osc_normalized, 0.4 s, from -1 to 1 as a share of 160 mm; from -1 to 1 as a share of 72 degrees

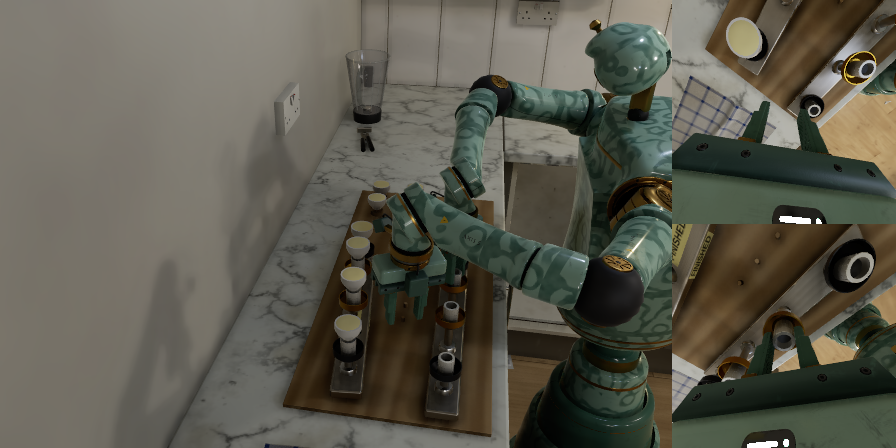R 376 155 1039, 0 0 -100, -50 -87 0, 29. L 452 402 1116, 5 -9 -99, -89 -45 0, 40. Base. Camera 373 1304 1821, 18 -84 -51, -98 -20 -1

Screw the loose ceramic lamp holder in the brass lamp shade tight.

[-0.001, 0.001, 0.002, 0.001, 0.001, -0.039, 0.54, 0.000, 0.000, 0.000, 0.000, 0.000, 0.000, 0.28, 0.000, 0.000, 0.000]
